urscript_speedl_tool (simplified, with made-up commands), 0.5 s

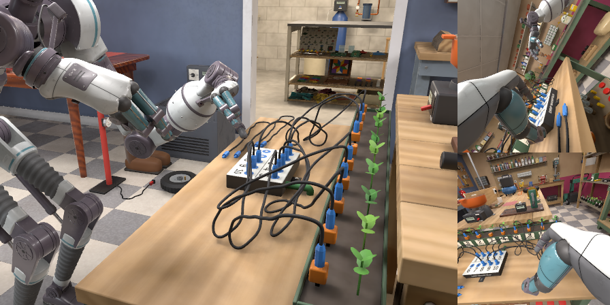R -148 213 662, 39 76 52, 81 -1 -59, 50, tips 21 9 154, 21 106 155, 9 55 93. L 24 329 1024, 43 65 -62, 25 58 78, 50, tips 22 -10 153, 21 -105 154, 9 -54 93. Base. Camera 409, 0 37 93, 100 0 0

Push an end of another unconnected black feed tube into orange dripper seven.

right: speedl(in_tool([0.000, 0.000, 0.000, 0.00, 0.00, 0.00]), a=5)
right: rq_move(148)
right: set_thumb([0.000, 0.000, 0.000])
right: set_index([0.000, 0.000, 0.000])
right: set_middle([0.000, 0.000, 0.000])
left: speedl(in_tool([-0.007, 0.057, -0.053, -0.08, 0.03, -0.70]), a=5)
left: rq_move(147)
left: set_thumb([0.000, 0.000, 0.000])
left: set_index([0.000, 0.000, 0.000])
left: set_middle([0.000, 0.000, 0.000])
set_base([0.000, 0.000, 0.000])
